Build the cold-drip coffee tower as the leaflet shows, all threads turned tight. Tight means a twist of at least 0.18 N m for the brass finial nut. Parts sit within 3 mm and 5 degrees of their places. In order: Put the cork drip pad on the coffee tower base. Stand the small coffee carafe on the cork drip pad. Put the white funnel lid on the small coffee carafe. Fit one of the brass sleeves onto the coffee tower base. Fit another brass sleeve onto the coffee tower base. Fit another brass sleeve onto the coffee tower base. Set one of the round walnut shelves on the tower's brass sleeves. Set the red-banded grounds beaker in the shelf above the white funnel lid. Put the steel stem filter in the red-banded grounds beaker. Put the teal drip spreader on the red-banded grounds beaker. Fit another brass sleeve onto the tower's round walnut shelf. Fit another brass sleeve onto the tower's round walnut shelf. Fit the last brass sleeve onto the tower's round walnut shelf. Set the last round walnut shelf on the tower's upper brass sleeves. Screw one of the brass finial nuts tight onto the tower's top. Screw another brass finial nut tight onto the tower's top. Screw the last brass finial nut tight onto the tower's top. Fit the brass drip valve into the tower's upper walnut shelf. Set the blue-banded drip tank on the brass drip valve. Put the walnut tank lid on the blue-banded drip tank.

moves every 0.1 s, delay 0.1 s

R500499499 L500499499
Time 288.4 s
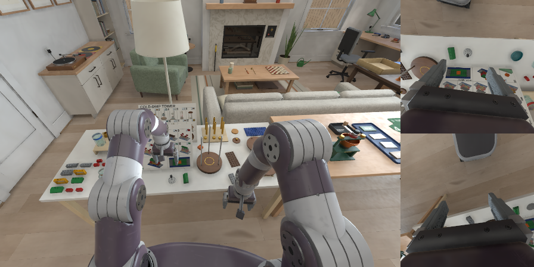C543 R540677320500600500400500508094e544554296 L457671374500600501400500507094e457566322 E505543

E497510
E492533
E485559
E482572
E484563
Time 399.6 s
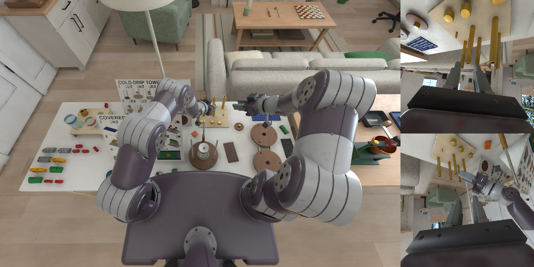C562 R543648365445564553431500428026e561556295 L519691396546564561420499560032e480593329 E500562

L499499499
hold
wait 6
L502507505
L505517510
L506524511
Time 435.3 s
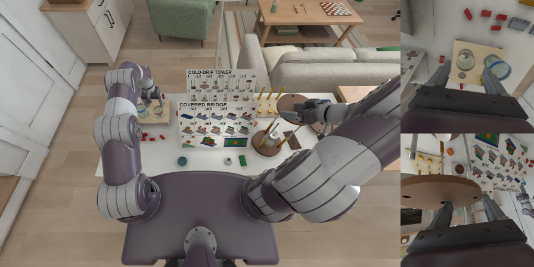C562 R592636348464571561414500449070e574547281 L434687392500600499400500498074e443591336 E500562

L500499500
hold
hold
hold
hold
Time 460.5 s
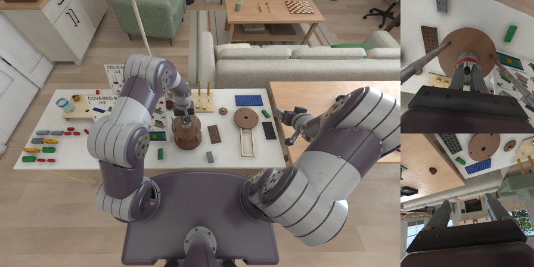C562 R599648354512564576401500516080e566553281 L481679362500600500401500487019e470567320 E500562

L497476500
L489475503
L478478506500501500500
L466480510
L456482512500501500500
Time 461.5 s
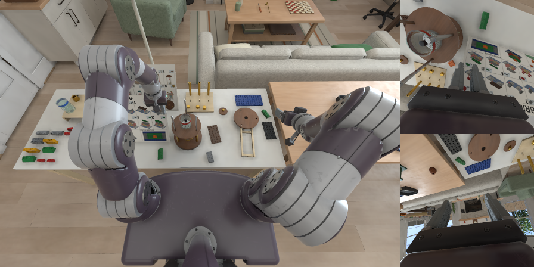C562 R599647354512564576401500516080e566553281 L448667365501600500401501489019e452559317 E500562

L454522485
L455524484
L455525483500501501500
L454524483
L454525483501501500500
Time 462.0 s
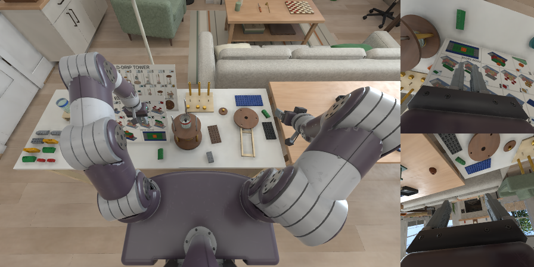C562 R599647354512564576401500516080e566553281 L424680357501600500400501492019e437565318 E500562

L455524483501501500500
L455524483500501501500
L455525483500501501500
L455525484500501501500
L455524484500502501500
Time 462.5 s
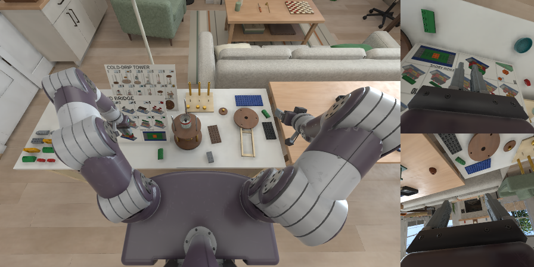C562 R599647354512564576401500516080e566553281 L400693348501600500400501494019e420575317 E500562

L455524483
L455524483
L456524484500501501500
L456524484
L455525483501501501500
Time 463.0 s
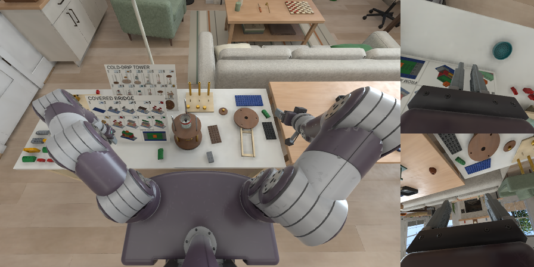C562 R599647354512564576401500516080e567553281 L376706340501600500400501496019e405589313 E500562

L456524484501501501500
L457523484500501501500
L462520486500501502500
L471516489500501502500
L484509493
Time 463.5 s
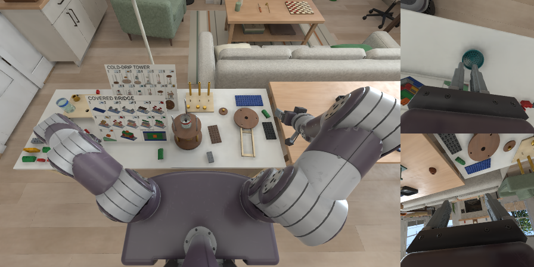C562 R599647354512564576401500516080e567553281 L353718331501600500400501498019e392610304 E500562

hold
L500499500
L501499500
hold
hold
hold
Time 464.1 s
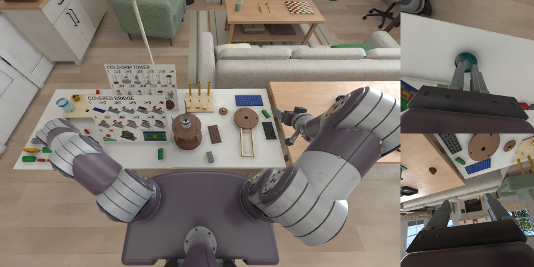C562 R599647354512564576401500516080e567553281 L351719331500600500400500498019e391612304 E500562

hold
hold
hold
L501499500
hold
hold
L501498499
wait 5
L501499499500500500540
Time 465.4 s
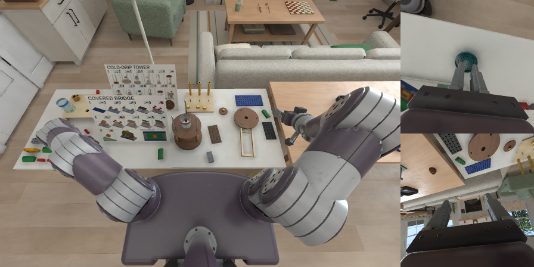C562 R599647354512564576401500516080e567553281 L351719331500600500400500498019e391612304 E500562

L501499499500500500540
L501499500500500500535
hold
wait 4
L500499499
L502504497
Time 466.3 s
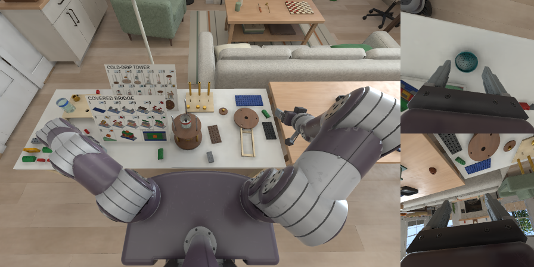C562 R599647354512564576401500516080e567553281 L352719331500600500400500498074e391612304 E500562

L504511495
L503515496
L502515498
L501510499
L501502499501501500500
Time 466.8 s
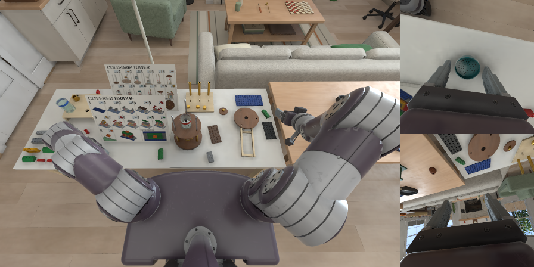C562 R599647354512564576401500516080e567553281 L352726330500600500400500498074e391617303 E500562

L501499499
L501499499500500500500
hold
hold
L501499499500500500478
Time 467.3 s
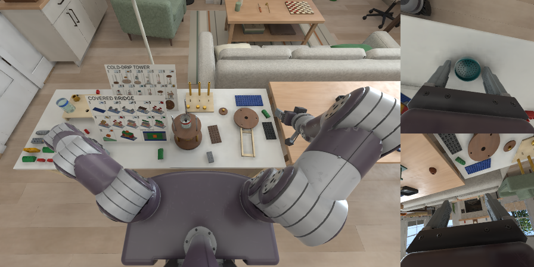C562 R599647354512564576401500516080e567553281 L352727330500600500400500499074e391618303 E500562

hold
hold
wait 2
L500498499500500500493
L500497500500500500504
L501487500
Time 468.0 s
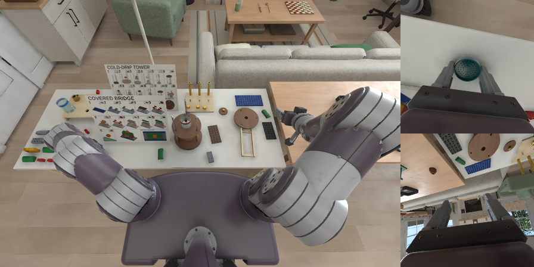C562 R599647354512564576401500516080e567553281 L352726330501600500400501499057e391618303 E500562

L503476500
L512472503
L523475507500500500500
L534476511
L542476514
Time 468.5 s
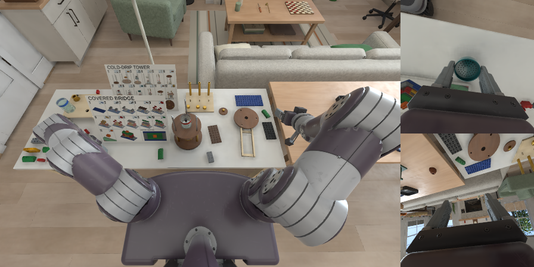C562 R599647354512564576401500516080e567553281 L357717332500600500400500499058e393605305 E500562

L546476515
L547476515
L547475515
L548475515
L547476515
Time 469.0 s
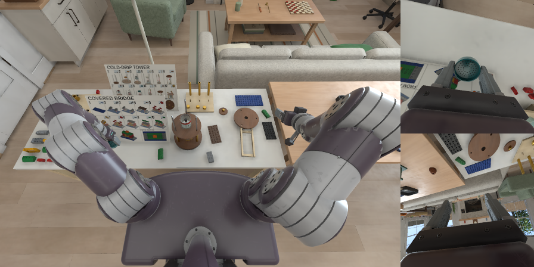C562 R599647354512564576401500516080e566553281 L380704340499600500400499499058e406588313 E500562

L547476516
L547476516
L547476516
L547476516
L547475516500501500500
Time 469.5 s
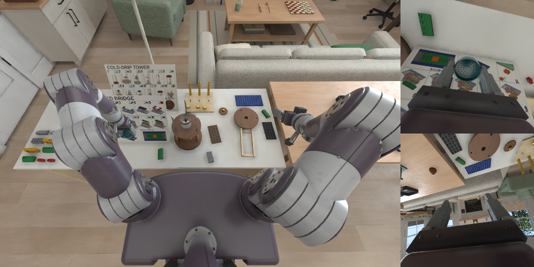C562 R599647354512564576401500516080e566553281 L405692349500600500400500499058e423575317 E500562

L547475516
L547476516
L547476516
L546476516
L547476516
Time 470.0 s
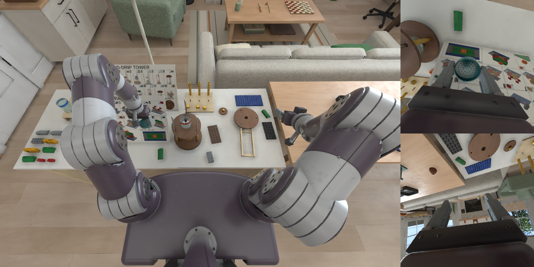C562 R599647354512564576401500516080e566553281 L430679358499600500400499499058e440565319 E500562

L547477515
L549479513
L550480510
L551484503
L552489498
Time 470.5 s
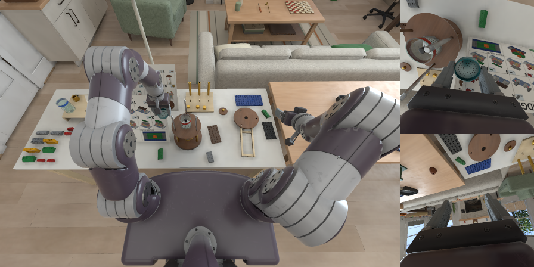C562 R599648354512564576401500516080e566553281 L455668365499600500400499499058e455560318 E500562

L549495492
L545499487
L532506488
L517512493
L507509498
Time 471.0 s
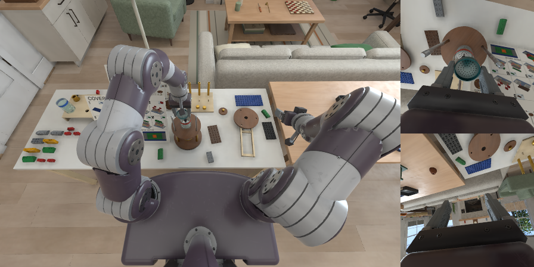C562 R599648354512564576401500516080e566553281 L479666362499600500400499499058e468559315 E500562

L502503499
hold
hold
hold
hold
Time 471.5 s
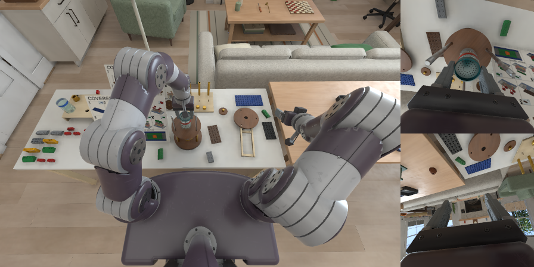C562 R599648354512564576401500516080e566553281 L481669361500600500400500499058e469560316 E500562

hold
hold
L499499499
L498499499
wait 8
L499502499
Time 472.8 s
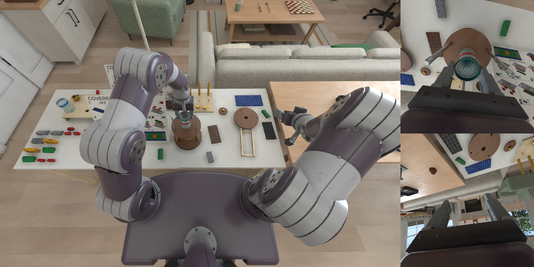C562 R599648354512564576401500516080e566553281 L481669361500600500400500499058e469560316 E500562

L498505499
L498505499
L499505499
L499505499
L499504499
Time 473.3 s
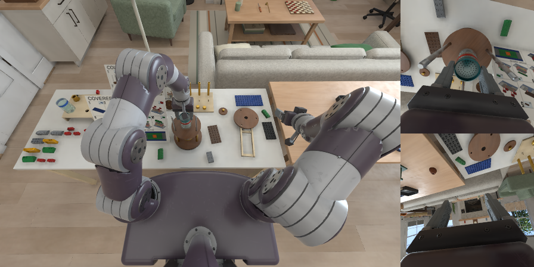C562 R599648354512564576401500516080e566553281 L481672361500600500400500499058e469562317 E500562

L499502499
hold
hold
L500501499500500500511
hold
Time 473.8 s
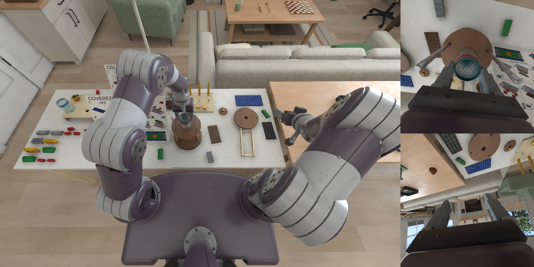C562 R599648354512564576401500516080e566553281 L481673362500600500400500500060e469563318 E500562

hold
hold
L499492499
L499482501
L498478507502503500500
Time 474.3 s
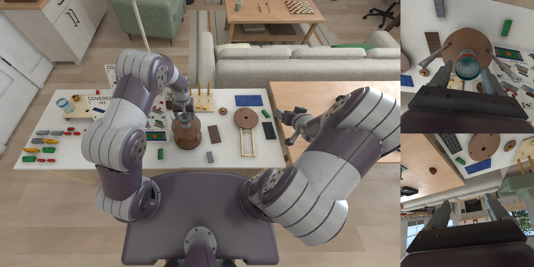C562 R599648354512564576401500516080e566553281 L481670362500600501400500500069e469561316 E500562

L496483517505509500500
L495488526508513499500
L495491531510514499500
L497493531513511498500
L500493529516506497500
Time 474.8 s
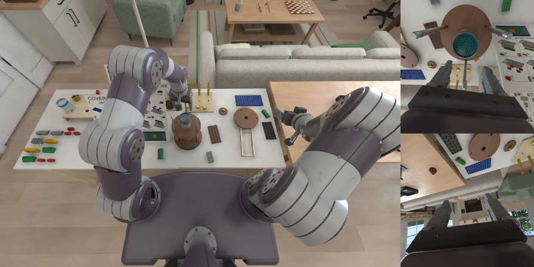C562 R599648354512564576401500516080e566553281 L479663375503599515402500520069e466559316 E500562

L504492528519502496500
L508491527519500496500
L512492526519501495500
L515492524518503495500
L516492521515506496500
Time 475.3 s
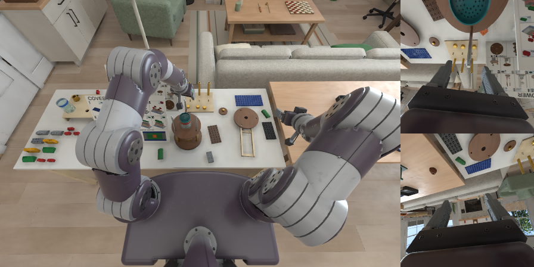C562 R599648354512564576401500516080e566553281 L483660389510589544403500523069e466560315 E500562

L516493517510511497500
L518493514507515497500
L520493512506517496500
L520493512506518496500
L520494512506518496500
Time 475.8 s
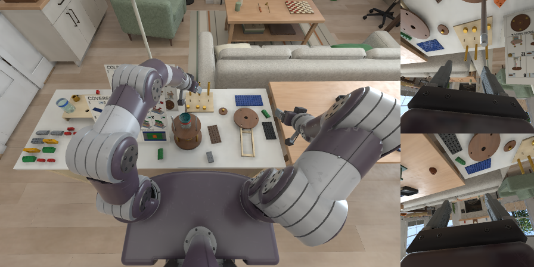C562 R599647354512564576401500516080e566553281 L492657398527581553411500545069e465568313 E500562

L517495509505514497500
L510496504503507498500
hold
L500499498500501499500
hold
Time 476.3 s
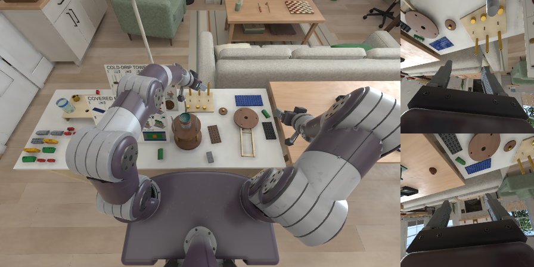C562 R599648354512564576401500516080e566553281 L498655402538577552420500560069e464575313 E500562

hold
B502499500
B511497500
B526493500
B540488499
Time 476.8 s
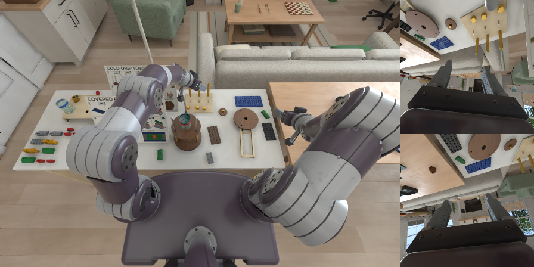C562 R599647355512564576401500516080e566553282 L498654403539576552420500560069e464576314 E500562

B550485499
B555484499
B555484499
B550485499
B540488500
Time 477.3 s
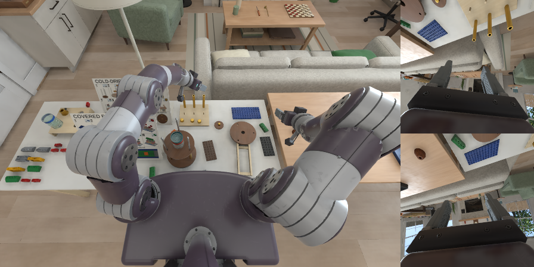C563 R598648353512565575401500516080e566553279 L498656401538577551420500560069e464575312 E500562

B528491500
B514496500
hold
hold
hold
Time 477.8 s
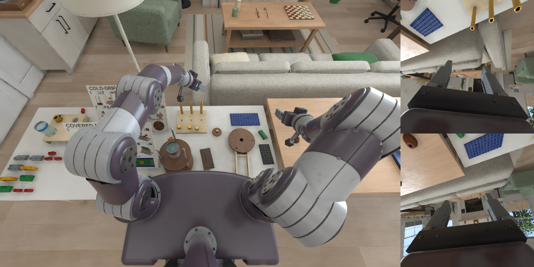C562 R598647353512564576401500516080e565553280 L498655401538577552420500560069e464575312 E500562

hold
hold
hold
hold
hold
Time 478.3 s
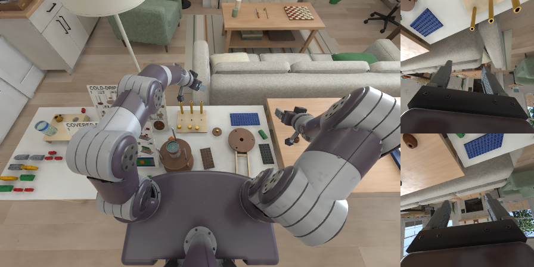C562 R599648354512564576401500516080e566553281 L498655401538577551420500560069e464575313 E500562

L499512498500500500464
L499527499
L499540500
L498546499
L498549498
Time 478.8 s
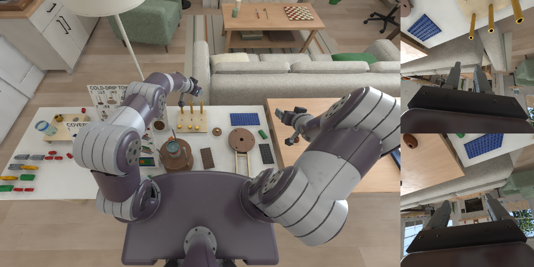C562 R599648354512564576401500516080e566553281 L498668402538577551420500560033e465583315 E500562

L498549497
L498542497501499500500
L498532498
L499517499
hold
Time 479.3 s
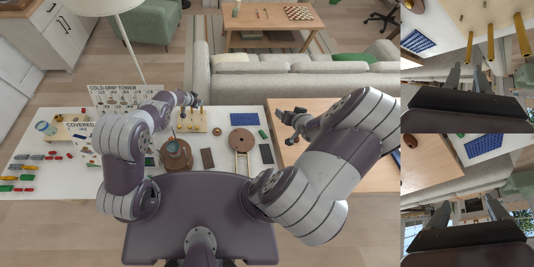C562 R599648354512564576401500516080e566553281 L497690401538577552420500559033e465602317 E500562

hold
L499499499
hold
hold
hold
L503508504
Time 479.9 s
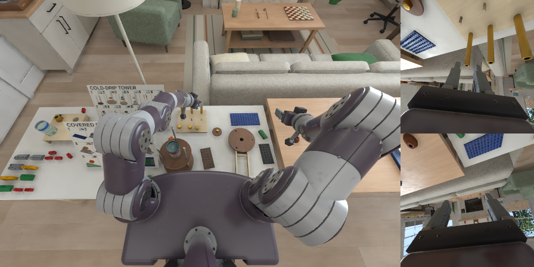C562 R599648354512564576401500516080e566553281 L497691401538577552419500559033e465604317 E500562

L506518510500500499500
L507525512
L508527511
L508526509e506523514
L506523508
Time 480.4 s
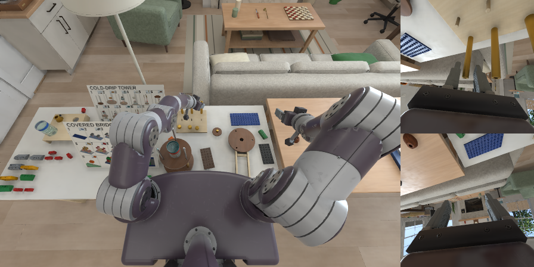C562 R599647354512564576401500516080e566553280 L501703407539577551420501559033e467616324 E500562

L503513504
hold
hold
L499499499
L499499500500500500477
